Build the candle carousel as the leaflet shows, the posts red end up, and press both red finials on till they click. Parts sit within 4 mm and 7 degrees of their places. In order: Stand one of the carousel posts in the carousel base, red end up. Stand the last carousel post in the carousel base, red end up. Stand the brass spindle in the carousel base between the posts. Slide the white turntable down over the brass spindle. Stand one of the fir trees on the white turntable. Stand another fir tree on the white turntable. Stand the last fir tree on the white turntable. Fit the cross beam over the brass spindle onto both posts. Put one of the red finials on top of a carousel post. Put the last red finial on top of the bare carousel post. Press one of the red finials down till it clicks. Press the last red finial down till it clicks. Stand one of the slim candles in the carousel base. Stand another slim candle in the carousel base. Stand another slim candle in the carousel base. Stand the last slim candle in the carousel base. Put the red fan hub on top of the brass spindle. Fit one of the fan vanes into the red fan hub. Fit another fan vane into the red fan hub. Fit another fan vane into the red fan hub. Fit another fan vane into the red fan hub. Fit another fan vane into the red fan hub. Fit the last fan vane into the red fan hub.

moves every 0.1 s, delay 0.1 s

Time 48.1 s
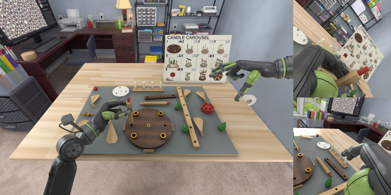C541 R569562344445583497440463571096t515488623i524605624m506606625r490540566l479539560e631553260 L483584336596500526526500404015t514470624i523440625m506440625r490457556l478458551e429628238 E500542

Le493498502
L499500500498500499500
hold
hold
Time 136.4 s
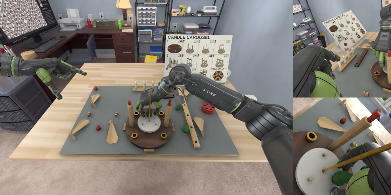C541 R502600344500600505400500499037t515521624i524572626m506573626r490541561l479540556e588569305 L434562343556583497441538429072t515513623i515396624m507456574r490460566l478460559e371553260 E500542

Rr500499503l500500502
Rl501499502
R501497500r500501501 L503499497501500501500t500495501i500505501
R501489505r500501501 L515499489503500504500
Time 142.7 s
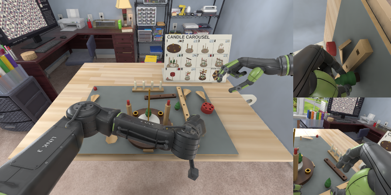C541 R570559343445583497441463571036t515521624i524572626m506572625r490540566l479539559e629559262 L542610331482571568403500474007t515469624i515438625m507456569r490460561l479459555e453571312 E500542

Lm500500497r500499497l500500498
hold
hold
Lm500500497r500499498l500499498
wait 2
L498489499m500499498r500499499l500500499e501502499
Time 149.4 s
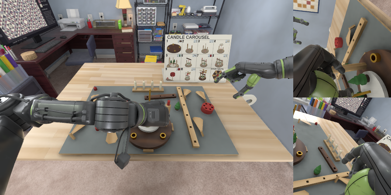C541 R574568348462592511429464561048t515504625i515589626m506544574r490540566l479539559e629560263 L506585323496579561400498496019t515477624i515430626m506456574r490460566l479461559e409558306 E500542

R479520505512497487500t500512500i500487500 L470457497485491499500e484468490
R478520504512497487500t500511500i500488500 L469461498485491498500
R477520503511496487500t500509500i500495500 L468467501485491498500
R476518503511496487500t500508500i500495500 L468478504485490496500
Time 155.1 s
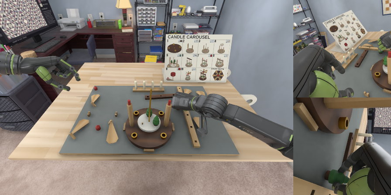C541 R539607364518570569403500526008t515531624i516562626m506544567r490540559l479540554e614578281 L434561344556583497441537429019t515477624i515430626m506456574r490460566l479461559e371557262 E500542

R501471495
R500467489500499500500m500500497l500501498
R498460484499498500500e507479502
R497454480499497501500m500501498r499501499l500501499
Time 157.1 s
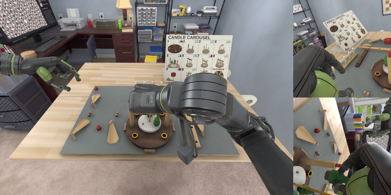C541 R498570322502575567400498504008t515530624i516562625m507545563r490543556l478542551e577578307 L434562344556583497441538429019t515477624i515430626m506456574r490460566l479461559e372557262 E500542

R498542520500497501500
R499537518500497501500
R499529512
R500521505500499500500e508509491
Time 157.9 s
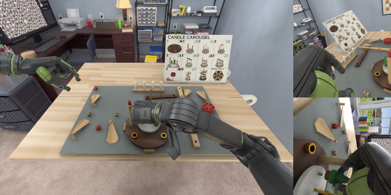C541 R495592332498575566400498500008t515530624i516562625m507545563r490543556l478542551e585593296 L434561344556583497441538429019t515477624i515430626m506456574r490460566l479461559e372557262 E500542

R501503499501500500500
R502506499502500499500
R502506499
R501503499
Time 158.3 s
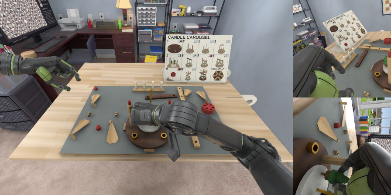C541 R496594332499574567400499500008t515530624i516562625m507545563r490543556l478542551e585594295 L434561344556583497441538429019t515477624i515430626m506456574r490460566l479461559e372557262 E500542

R501503499
R501503499
R501504499
R501505499
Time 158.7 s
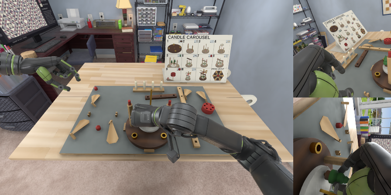C541 R496595332499574567400499500008t515530624i516562625m507545563r490543556l478542551e585595294 L434561344556583497441538429019t515477624i515430626m506456574r490460566l479461559e372557262 E500542

hold
hold
hold
Rt501506499i501494499
Rt500501500i500499500
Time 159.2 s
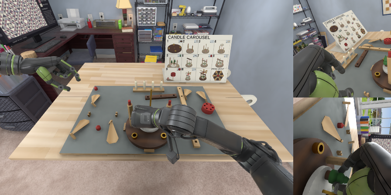C541 R496597332499574567400499500008t515531624i516562625m507545563r490543556l478542551e586596293 L434561344556583497441538429019t515477624i515430626m506456574r490460566l479461559e372557262 E500542

Rt500498500i500502500
Rt500496500i500504500
R501500499t500493500i500507500m500500502r500499502l500499501
Ri500506499m500501504r500496504l500500503
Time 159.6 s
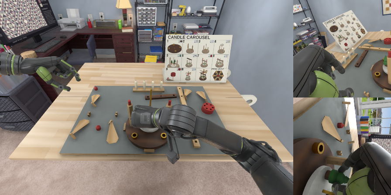C541 R496597332499574567400499500012t515528624i516565626m507545563r490543556l478542551e586596293 L434561344556583497441538429019t515477624i515430626m506456574r490460566l479461559e372557262 E500542

Rt500497500i499503499m500498507r500499505l500499503
Rm500498508r500499503l501498506
Rm500498507r500500506
Rm500499503l500500503
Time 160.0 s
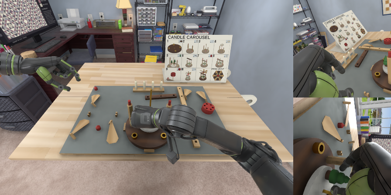C541 R496597332499574567400499500019t515523624i515570625m507543570r490541560l478540555e586596293 L434561344556583497441538429019t515477624i515430626m506456574r490460566l479461559e372557262 E500542

Rm500500502r500500504l500500502
Rr500500502
hold
R501493494l501500501
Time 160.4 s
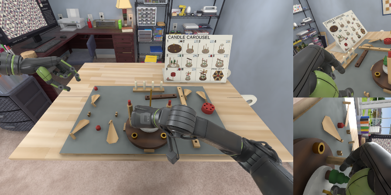C541 R496597332499574567400499500018t515523624i515570625m507543573r490540566l478539559e586596293 L434561344556583497441538429019t515477624i515430626m506456574r490460566l479461559e372557262 E500542

R501484486
R501475481
R503470482500501501500e493486514
R505463487500502503500e489488513
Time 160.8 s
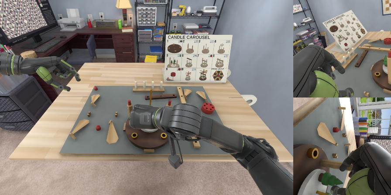C541 R496589326499574567400498500018t515523624i515570625m507543574r490540566l479539560e584594296 L434561344556583497441538429019t515477624i515430626m506456574r490460566l479461559e372557262 E500542

R508454496499502505500e484490513
R511448502499503507500
R514446504499504507500
R523453506500504508500
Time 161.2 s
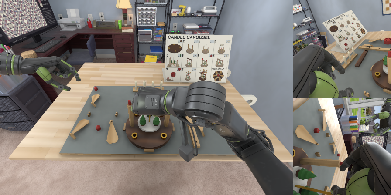C541 R499569325495574567401490504018t515523624i515570625m507543574r490540566l479539560e579588302 L434561344556583497441538429019t515477624i515430626m506456574r490460566l479461559e372557262 E500542

R536465510500504509500
R548479513500504508500
R553491514500503507500
R554498514500503507500
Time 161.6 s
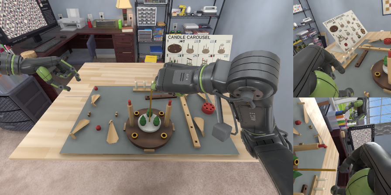C541 R516556330490574567403478509018t515523624i515570625m507543574r490540566l479539560e588583301 L434561344556583497441538429019t515477624i515430626m506456574r490460566l479461559e372557262 E500542

R554500515499504507500
R554503515499504507500
R553507514500503507500
R551515514500503507500
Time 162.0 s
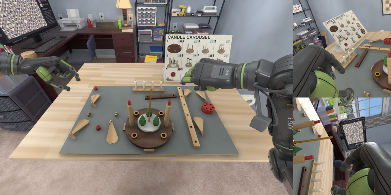C541 R539557337484573567407467514018t515523624i515570625m507543574r490540566l479539560e603590286 L434561344556583497441538429019t515477624i515430626m506456574r490460566l479461559e371557262 E500542

R547524513500504507500
R543530511500504507500
R538532510500503506500
R531529508500502505500
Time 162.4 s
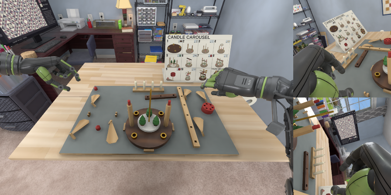C541 R558568343479571567412457519018t515523624i515570625m507543574r490540566l479539560e608600268 L434561344556583497441538429019t515477624i515430626m506456574r490460566l479461559e371557262 E500542

R523521505500502504500e493514485
R514512503
hold
R501500499
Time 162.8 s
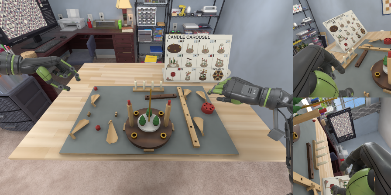C541 R567576346477570568415452520018t515523624i515570625m507543574r490540566l479539560e606607260 L434561344556583497441537429019t515477624i515430626m506456574r490460566l479461559e371557262 E500542

hold
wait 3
R500498499
hold
R500499499
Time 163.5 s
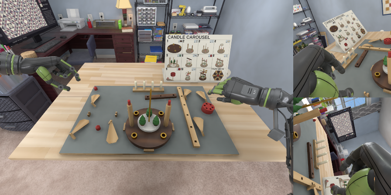C541 R567576346477570568414452520018t515523624i515570625m507543574r490540566l479539560e606606260 L434561344556583497441537429019t515477624i515430626m506456574r490460566l479461559e371557262 E500542

hold
R500499499
hold
R499498499
R495495500502498501500
R490491502505495502500e500498504
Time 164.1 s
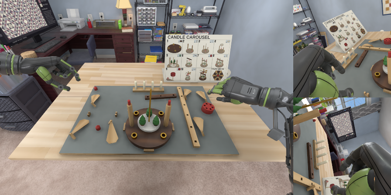C541 R566575346477570568414452520018t515523624i515570625m507543574r490540566l479539560e606606260 L434561344556583497441537429019t515477624i515430626m506456574r490460566l479461559e371557262 E500542

R485487503507493502500e502495506
R480484503509491503500e502494508
R475480503511489504500e501494510
R472475503513488505500e502492513
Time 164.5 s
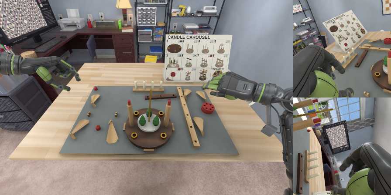C541 R558569348466560572415448504018t515523624i515570625m507543574r490540566l479539560e606605263 L434561344556583497441537429019t515477624i515430626m506456574r490460566l479461559e371557262 E500542

R470472503514488506500e502490514
R469470503515488508500e502489515
R469467503515489510500e502487515
R470465504515491511500e502486516
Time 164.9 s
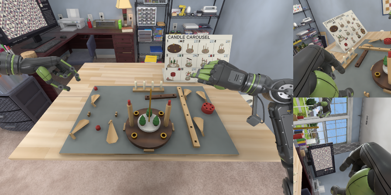C541 R544556349447540575422441477018t515523624i515570625m507543574r490540566l479539560e607600269 L434561344556583497441537429019t515477624i515430626m506456574r490460566l479461559e371557262 E500542

R473465505514493512500e502484517
R476467507511495513500e502484517
R481468510507497515500e501483516
R485472513501498517500e500484516
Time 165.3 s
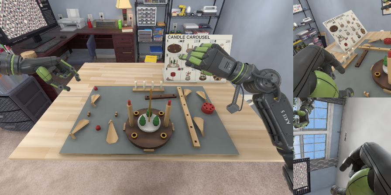C541 R531540352435516574437434459018t515523624i515570625m507543574r490540566l479539560e609593276 L434561344556583497441537429019t515477624i515430626m506456574r490460566l479461559e371557262 E500542

R489476516495498518500e498486515
R491480518490498518500e497487515
R493483520486498518500e496487514
R495488523483499517500e496488513
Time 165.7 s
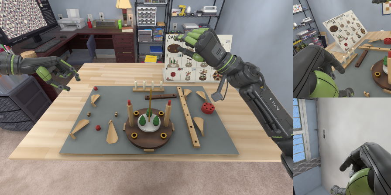C541 R526530360430506571458416466018t515523624i515570625m507543574r490540566l479539560e609586283 L434561344556583497441537429019t515477624i515430626m506456574r490460566l479461559e371557262 E500542

R496493526481500516500e495488513
R497499529479501514500e495487513
R497504531478502512500e496485512
R497510531477503510500e496484512
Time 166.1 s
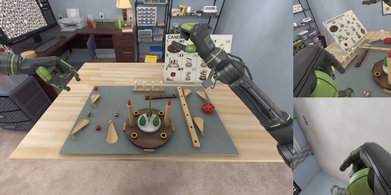C541 R524528373428512569479402494018t515523624i515570625m507543574r490540566l479539560e607580289 L434561344556583497441537429019t515477624i515430626m506456574r490460566l479461559e371557262 E500542

R498516530475504508500e496484511
R498521529475504506500
R498524526475504504500
R499527523475504502500e497483509
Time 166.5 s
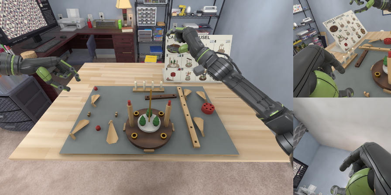C541 R522538387429530564490406532018t515523624i515570625m507543574r490540566l479539560e605573294 L434561344556583497441538429019t515477624i515430626m506456574r490460566l479461559e371557261 E500542

R500528519476504501500e496485508
R500530514476503500500e496484508
R502528510477503499500e497483507
R503528507478502499500e497485506
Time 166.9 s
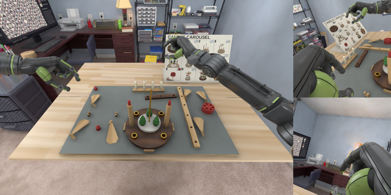C541 R521552395432551553492424564018t515523624i515570625m507543574r490540566l479539560e604565297 L434561343556583497441538429019t515477624i515430626m506456574r490460566l479461559e371557261 E500542

R503525504480502499500e497485505
R503523501482502498500
R503520499483501498500
R504517497485500499500e498489503
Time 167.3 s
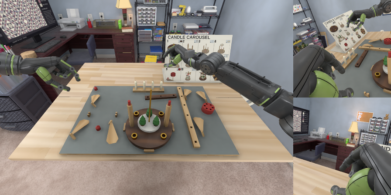C541 R522564396435566537493447584018t515523624i515570625m507543574r490540566l479539560e603559299 L434561343556583497441538429019t515477624i515430626m506456574r490460566l479461559e371557261 E500542

R504513496487500499500e498488503
R504511496488501499500e498490502
R502509495490500499500e497491503
R502507495492500499500e498493502
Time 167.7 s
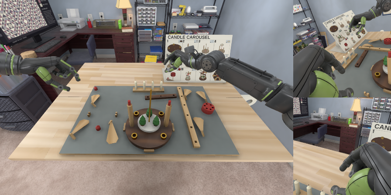C541 R523571395436573523492464593018t515523624i515570625m507543574r490540566l479539560e602555300 L434561343556583497441538429019t515477624i515430626m506456574r490460566l479461559e371557261 E500542

R503504496494500500500e498497502
R502502497496500500500e498497502
hold
hold
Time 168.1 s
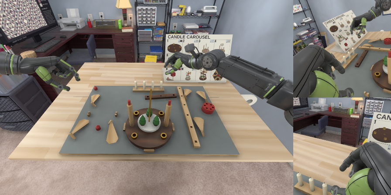C541 R524573393436575517492472596018t515523624i515570625m507543574r490540566l479539560e602552300 L434561343556583497441537429019t515477624i515430626m506456574r490460566l479461559e371557261 E500542

R501499499
hold
hold
R500512496497500497500
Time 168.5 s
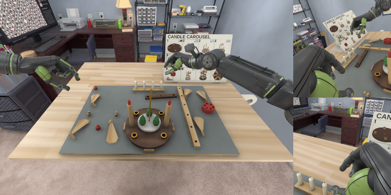C541 R524573394437575517492472596018t515523624i515570625m507543574r490540566l479539560e602552300 L434561343556583497441538429019t515477624i515430626m506456574r490460566l479461559e372557261 E500542

R500528494493500495500
R500539493490500493500
R500544492489500491500
R500544492490500492500e490507506
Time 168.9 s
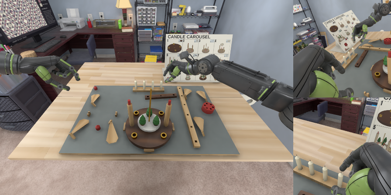C541 R524586391444582508490484598018t515523624i515570625m507543574r490540566l479539560e600554301 L434561344556583497441538429019t515477624i515430626m506456574r490460566l479461559e371557262 E500542

R500540492491500493500e489505507
R500530494492500494500
R500521495495500496500
R501510497498500498500
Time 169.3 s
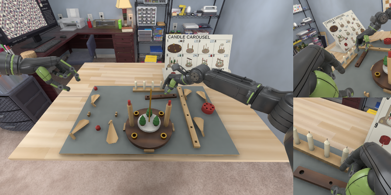C541 R524603389452588496489498599018t515523624i515570625m507543574r490540566l479539560e596557304 L434561343556583497441537429019t515477624i515430626m506456574r490460566l479461559e372557261 E500542

hold
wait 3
R501498499
R502498499
hold
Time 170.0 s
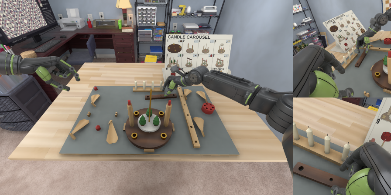C541 R524605388453588495489499599018t515523624i515570625m507543574r490540566l479539560e595557304 L434561343556583497441538429019t515477624i515430626m506456574r490460566l479461559e372557261 E500542

hold
hold
R496507499
R492516498
R491518498
